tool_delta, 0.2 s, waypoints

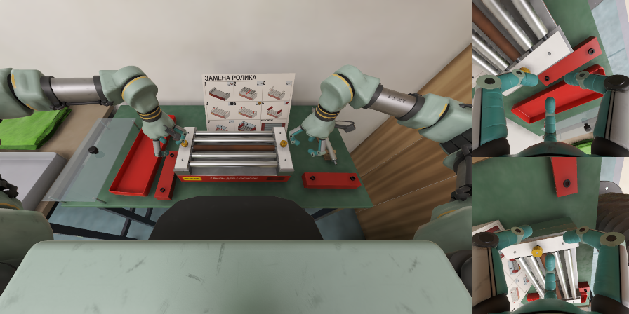R 257 468 347, 0 100 -1, -68 -1 -73, 51, tips 0 -40 142, 26 15 133, -26 15 133. L -242 468 345, 0 100 0, -11 0 -99, 45, tips 0 33 135, 26 -14 133, -26 -15 133. Base. Head 0 57. Camera 658, 0 84 54, 100 0 0

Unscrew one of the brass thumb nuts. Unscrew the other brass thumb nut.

R477502500500499563491t500512490i499499499m502499499 L511473500500500502485t500496502i489506494m511507494 B500500500 E500500
